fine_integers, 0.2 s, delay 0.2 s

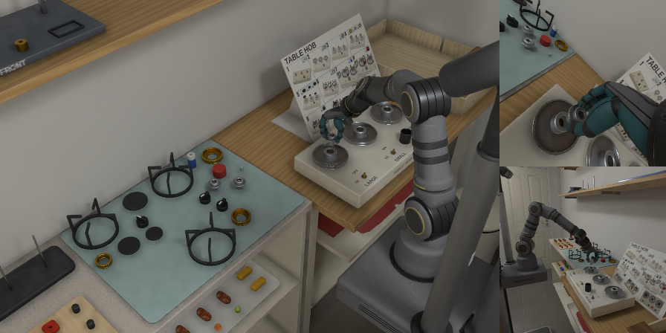R 473 -178 141, -6 6 -100, 100 -3 -6, 31, tips 13 16 105, 18 59 105, 3 60 105. Base. Camera -249 889 1159, 53 -53 -66, -72 -69 -3
47326,-17821,14062,-21930,-21321,-13,3124,1324,1569,10464,1770,5936,10522,336,5970,10511,0,0,0

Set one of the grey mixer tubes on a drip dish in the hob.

47282,-17728,12343,-20642,-20070,447,1626,1324,3268,10064,1712,4836,10247,370,5342,10334,1,0,1
